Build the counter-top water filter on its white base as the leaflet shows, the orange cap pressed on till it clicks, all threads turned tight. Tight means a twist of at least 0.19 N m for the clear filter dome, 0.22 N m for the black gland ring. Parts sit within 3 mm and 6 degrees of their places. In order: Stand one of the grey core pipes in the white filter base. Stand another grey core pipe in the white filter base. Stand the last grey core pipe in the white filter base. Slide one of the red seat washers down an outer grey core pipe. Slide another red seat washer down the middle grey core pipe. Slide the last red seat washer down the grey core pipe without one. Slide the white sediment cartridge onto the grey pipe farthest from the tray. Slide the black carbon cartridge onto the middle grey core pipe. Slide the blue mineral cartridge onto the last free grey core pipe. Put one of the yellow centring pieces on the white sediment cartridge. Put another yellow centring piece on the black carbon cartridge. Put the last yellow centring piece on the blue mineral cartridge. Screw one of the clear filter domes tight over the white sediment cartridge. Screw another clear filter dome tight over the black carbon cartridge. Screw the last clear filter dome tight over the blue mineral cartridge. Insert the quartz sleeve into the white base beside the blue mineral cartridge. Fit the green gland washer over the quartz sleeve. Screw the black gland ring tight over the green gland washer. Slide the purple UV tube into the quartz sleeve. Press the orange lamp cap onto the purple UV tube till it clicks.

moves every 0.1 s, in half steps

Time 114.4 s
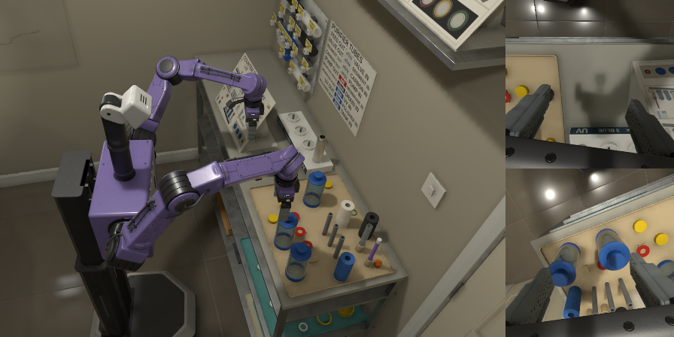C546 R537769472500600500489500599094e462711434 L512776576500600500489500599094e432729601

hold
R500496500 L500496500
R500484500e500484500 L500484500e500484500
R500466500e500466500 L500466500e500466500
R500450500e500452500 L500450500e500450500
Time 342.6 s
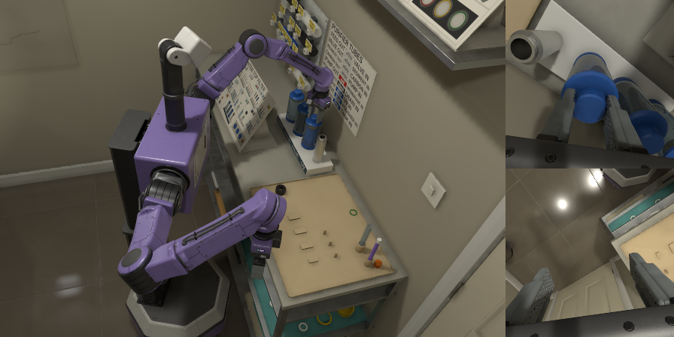C546 R518742404500600500513500599094e446726384 L583789616501600501439500579037e508697605

L497500501499632502500
L497500501499632502500
L498500499499634502500
L498500499499634502500
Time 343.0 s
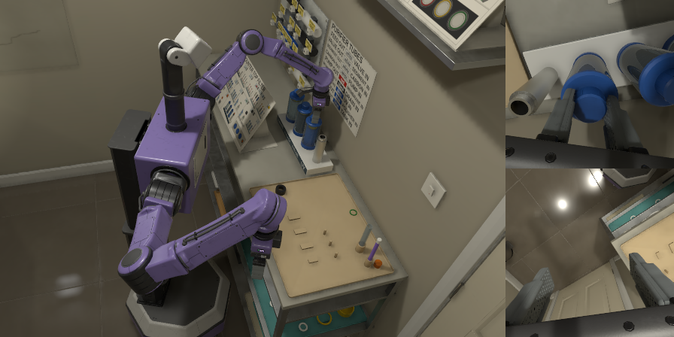C546 R518742404500600500513500599094e446726384 L583789616500600500518499598037e506701615

L500500500499634502500e490538546
L500500500499632502500
L500500500499632502500
L500500500499632502500
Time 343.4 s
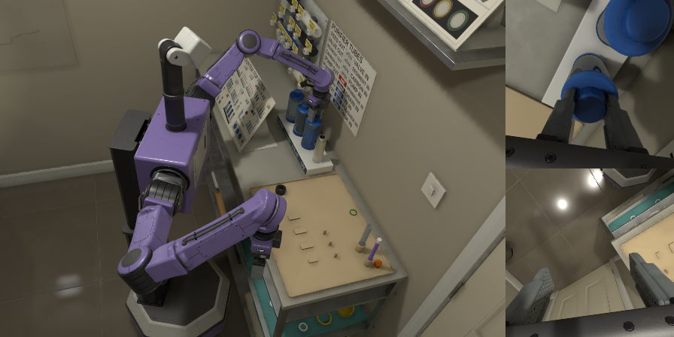C546 R517742404500600500513500599094e446726384 L583790616500600501580499560037e504708623

L500500500499634502500e493540534
L500500500499634502500
L500500500499634502500
L500500500499632502500
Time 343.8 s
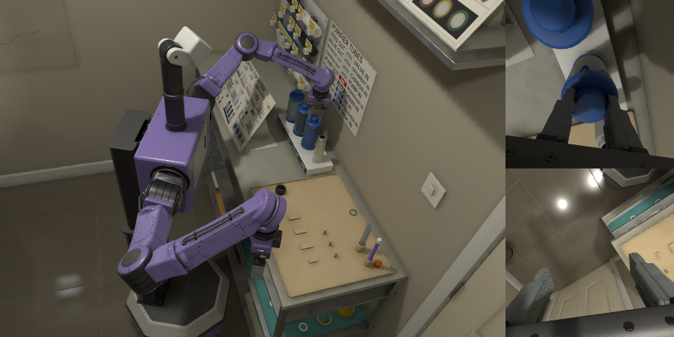C546 R517742404500600500513500599094e446726384 L583790616500600501595500470037e503714628

L500500500499632502500
L500500500499634502500
L500500500500634500500e499532516
L500500500500634500500
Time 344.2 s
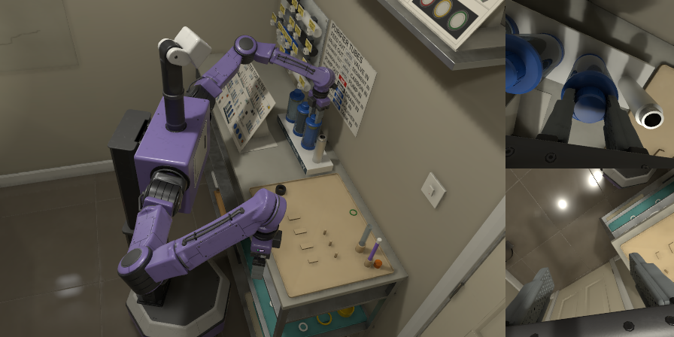C546 R517742404500600500513500599094e446726384 L583790616500600500541500409037e502720631

L500500500500632500500
L500500500500630500500
L500500500500618500500
L500500500500598500500
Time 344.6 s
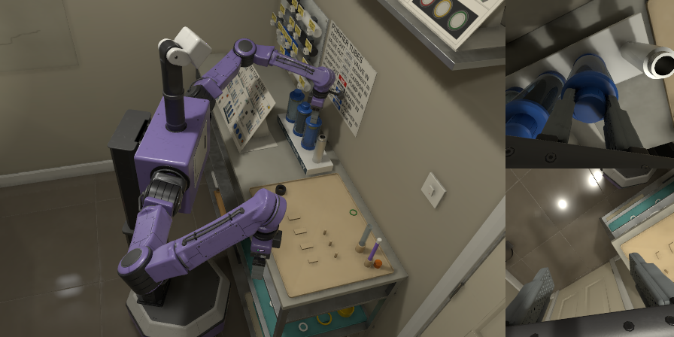C546 R517742404500600500513500599094e446726384 L583790616500600500462500408037e502724633

L500500500500562500500
hold
hold
hold
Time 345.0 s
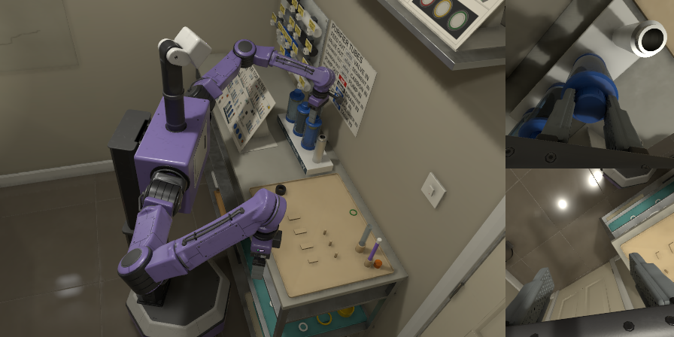C546 R517742404500600500513500599094e446726384 L583790616500600500438500421037e502725634

L500500500500468500513
L500498500500434500500e498496499
L500498500500398500500
L498498499500378500500
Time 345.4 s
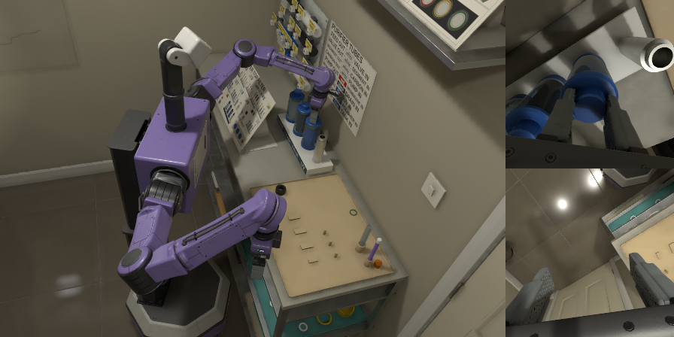C546 R517742404500600500513500599094e446726384 L583790616500600500460500409037e502724633

L498500499500366500500
L500500500500364500500
L499500502500362500500e504476488
L499498502500362500500
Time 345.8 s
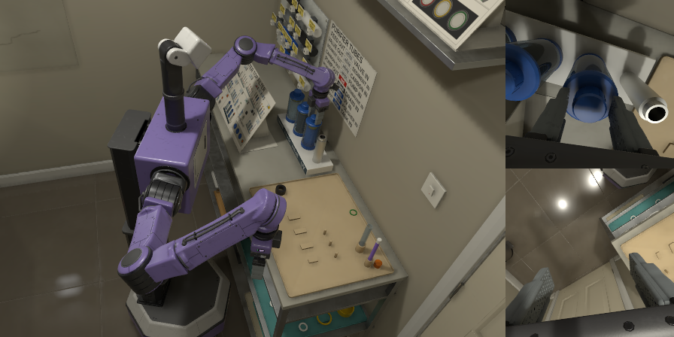C546 R517742404500600500513500599094e446726384 L583790616500600500550500414050e502719631

L500500500500362500500
L500498500500362500500
L500500500499362502500e506468477
L498500499499362502500
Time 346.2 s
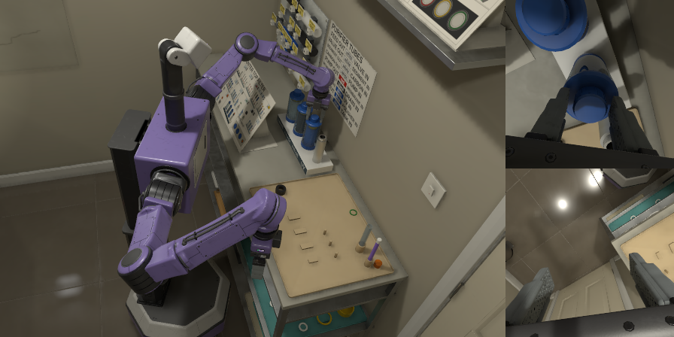C546 R517742404500600500513500599094e446726384 L583790616500600500599500483050e503713628

L500500500500362500500
L500500500500362500500e507466468
L500498500500362500500
L498500499499362502500
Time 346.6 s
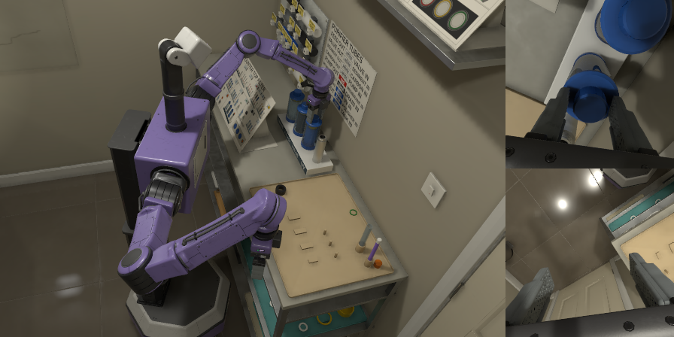C546 R517742404500600500513500599094e446726384 L583790616500600500576500565050e504707622

L500498500500362500500e511466459
L500500500500362500500
L500500500500362500500
L499500502500362500500
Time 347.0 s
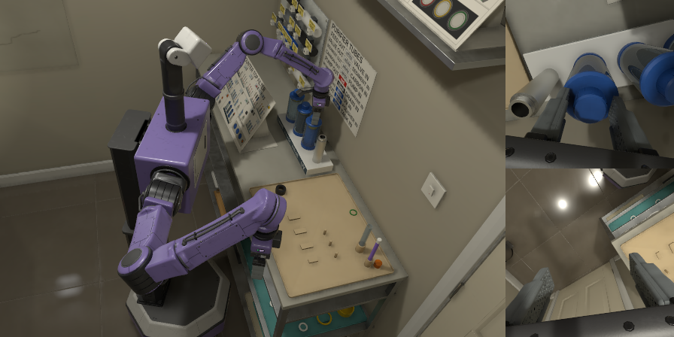C546 R517742404500600500513500599094e446726384 L583790616500600500499500600050e506701614

L499498502500362500500e515476450
L500500500500362500500
L500500500500362500500
L500500500500362500500
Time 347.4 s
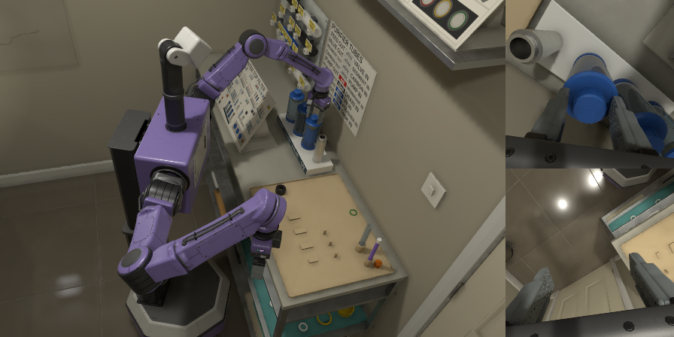C546 R517742404500600500513500599094e446726384 L583790616500600500429500571050e509697604

L500498500500362500500
L500500500500362500500e516494453
L500500500500362500500
L500500500498366499500
